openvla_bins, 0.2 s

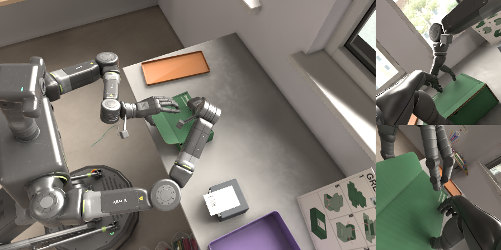R 35 -37 1133, 12 42 90, -41 -80 43, 64, tips 8 9 124, 19 89 125, 4 86 125, -13 88 122, -27 89 109. L -89 -32 1076, 52 28 81, -81 47 35, 96, tips 16 11 122, 21 -105 124, 4 -106 125, -12 -107 121, -28 -105 102. Base. Camera 1817, 1 -50 -87

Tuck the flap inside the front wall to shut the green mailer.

128 128 128 128 128 128 170 128 128 128 128 128 128 128 128 128 128 128 128 128 128 128 129 127 128 128 128 128 255 128 128 128 128 128 128 128 128 128 128 128 128 128 128 128 128 128 128
